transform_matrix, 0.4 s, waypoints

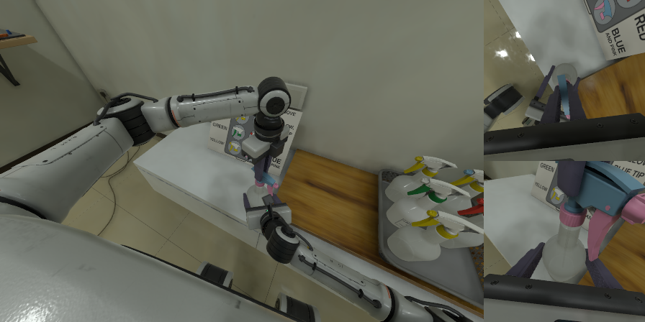R 465 69 444, 73 38 -56, 46 -89 0, 88. L 460 67 584, 1 0 -100, 88 -48 0, 15. Base. Camera 145 25 997, 63 21 -74, 32 -95 0
right matrix: 0.498 0.462 0.734 0.465 0.259 -0.887 0.383 0.069 0.828 0.000 -0.561 0.444; gripper: 0.088
left matrix: 0.482 0.876 0.005 0.460 0.876 -0.482 0.004 0.067 0.006 0.003 -1.000 0.584; gripper: 0.015
base: 0.000 0.000 0.000

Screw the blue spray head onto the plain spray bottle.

right matrix: 0.497 0.463 0.734 0.465 0.261 -0.886 0.383 0.069 0.828 0.002 -0.561 0.445; gripper: 0.082
left matrix: 0.976 0.219 0.009 0.459 0.219 -0.976 0.000 0.067 0.009 0.002 -1.000 0.584; gripper: 0.000
